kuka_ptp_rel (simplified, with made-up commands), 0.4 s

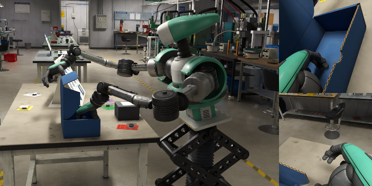R joints 89 51 -56 77 90 -61 33, 686 -217 175, 0 60 -80, 100 -1 0, 57, tips 15 11 124, 24 83 125, 6 83 125, -10 40 66, -21 39 60. L joints 88 41 -80 106 60 -60 30, 553 34 17, 1 0 -100, -79 62 0, 53, tips 15 -12 124, 23 -81 125, 6 -81 125, -10 -40 66, -22 -39 59. Torso joints 155. Base. Camera 705 1524 494, -25 -95 -20, -97 25 3

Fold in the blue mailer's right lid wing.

R: PTP_REL {A1 -5.28, A2 -6.08, A3 5.82, A4 -7.24, A5 8.59, A6 6.38, A7 -7.47}
R: GRIP(56.9)
L: GRIP(38.6)
L: SET_index({index_x 1.0, index_y 0.1, index_z 0.0})
